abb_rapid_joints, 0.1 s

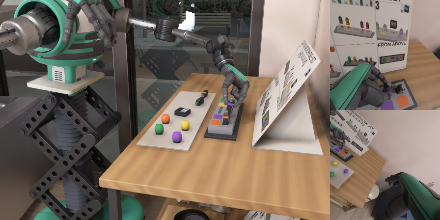R joints -36 77 87 111 90 -98 8, 350 -483 1198, 0 0 -100, 100 0 0, 96, tips 15 -12 123, 21 106 124, 4 106 125, -13 107 122, -28 104 102. L joints 84 10 -85 56 -99 42 -118, 646 -111 946, -16 -65 -74, -98 0 21, 7, tips 15 -31 124, 15 -61 125, 7 -45 62, -10 -42 56, -22 -42 51. Torso joints 269. Base. Camera 742 -1196 1312, -27 90 -34, 96 28 -1
T_ROB_R: MoveAbsJ [-36.1,76.7,87.0,111.0,90.4,-98.4,7.7], vmax, fine, tool0;
T_ROB_R: g_MoveTo 96.0;
T_ROB_R: Set_thumb [15.0,-12.0,123.1];
T_ROB_R: Set_index [21.1,105.6,124.2];
T_ROB_R: Set_middle [3.9,106.3,125.3];
T_ROB_R: Set_ring [-12.5,106.7,121.6];
T_ROB_R: Set_little [-28.2,104.3,102.2];
T_ROB_L: MoveAbsJ [83.8,9.9,-84.7,56.0,-98.8,42.3,-117.8], vmax, fine, tool0;
T_ROB_L: g_MoveTo 7.2;
T_ROB_L: Set_thumb [15.1,-31.1,123.7];
T_ROB_L: Set_index [15.5,-61.4,124.9];
T_ROB_L: Set_middle [6.7,-45.2,62.2];
T_ROB_L: Set_ring [-10.0,-42.2,56.0];
T_ROB_L: Set_little [-21.9,-41.8,50.6];
Set_torso [269.3];
Set_base [0.0,0.0,0.0];

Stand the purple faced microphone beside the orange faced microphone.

T_ROB_L: MoveAbsJ [84.2,9.7,-85.6,56.3,-100.1,42.3,-117.4], vmax, fine, tool0;
T_ROB_L: g_MoveTo 0.0;
T_ROB_L: Set_thumb [16.3,-44.0,120.1];
T_ROB_L: Set_index [17.4,-49.5,120.9];
T_ROB_L: Set_ring [-10.5,-41.7,56.7];
T_ROB_L: Set_little [-21.5,-41.8,50.5];
